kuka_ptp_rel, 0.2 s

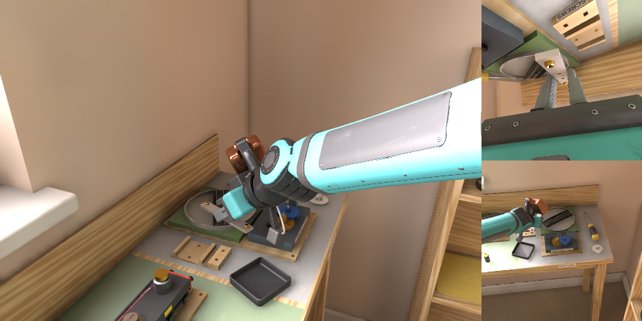R joints 37 -5 125 35 17 -43, 606 -364 88, 67 -30 -68, 41 91 0, 19. Camera 338 214 494, 34 -84 -42, -93 -37 -1

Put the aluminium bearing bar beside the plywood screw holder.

PTP_REL {A1 0.30, A2 1.70, A3 -0.12, A4 11.58, A5 4.57, A6 -17.15}
GRIP(0.0)
